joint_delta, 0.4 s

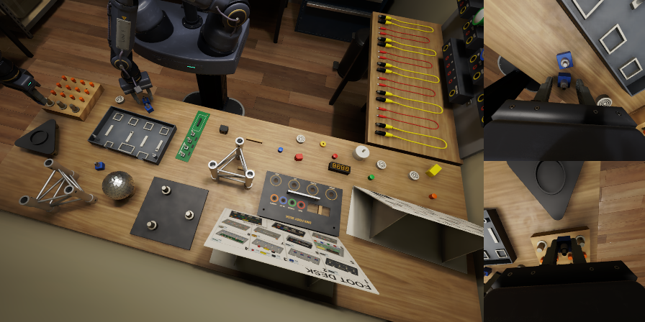R joints 30 40 1 84 -25 48 -10, 479 -450 122, 0 0 -100, -6 -100 0, 25. L joints -54 72 -7 99 -13 25 102, 309 -130 33, 0 0 -100, 62 -79 0, 47. Torso joints 578. Base. Camera 839 422 858, -39 -7 -92, -25 97 3

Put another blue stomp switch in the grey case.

R500500500500500500500475 L502521497493502487502500 B500500500
